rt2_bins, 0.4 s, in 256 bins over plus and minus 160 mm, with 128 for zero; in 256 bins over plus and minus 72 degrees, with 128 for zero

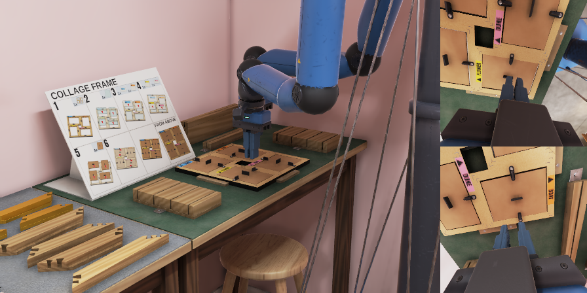R 485 -149 73, 1 0 -100, 100 0 1, 20. L 369 42 74, 0 -1 -100, -100 1 0, 7. Base. Camera -549 1426 614, 57 -77 -30, -81 -59 -1

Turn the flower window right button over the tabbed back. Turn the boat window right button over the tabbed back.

0 120 100 151 128 128 128 77 134 187 150 128 128 128 77 128 128 128
